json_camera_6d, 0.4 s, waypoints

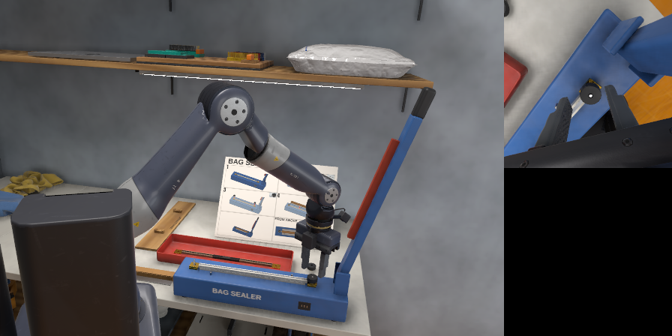R 164 267 1009, -5 95 31, 70 26 -66, 44. Base. Camera 685, 5 -95 -32
{"arm": {"position": [0.164, 0.267, 1.009], "rotation": [0.710, -0.183, 0.680, 0.702, 0.256, -0.665], "gripper": 0.044}, "base": [0.000, 0.000, 0.000]}

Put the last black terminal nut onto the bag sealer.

{"arm": {"position": [0.171, 0.252, 1.051], "rotation": [0.215, -0.291, 0.932, 0.975, 0.112, -0.190], "gripper": 0.044}, "base": [0.000, 0.000, 0.000]}
